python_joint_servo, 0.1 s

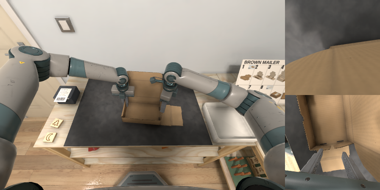R joints 56 33 -69 111 63 -101 4, 529 -140 105, 1 0 -100, 91 -41 0, 64. L joints 84 21 -117 91 82 -61 67, 594 101 30, 1 1 -100, -11 -99 -1, 9. Torso joints 804. Base. Head -1 52. Camera 126 -2 721, 62 -1 -78, -2 -100 0
right.servo_j([0.974, 0.569, -1.199, 1.939, 1.107, -1.755, 0.078])
right.gripper.move(0.064)
left.servo_j([1.460, 0.373, -2.046, 1.586, 1.436, -1.063, 1.165])
left.gripper.move(0.009)
torso.move(0.804)
base.move(0.000, 0.000, 0.000)
head.move(-0.020, 0.902)

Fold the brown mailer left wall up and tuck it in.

right.servo_j([0.957, 0.604, -1.157, 1.960, 1.114, -1.776, 0.363])
left.servo_j([1.432, 0.364, -2.052, 1.553, 1.435, -1.047, 1.150])
left.gripper.move(0.000)
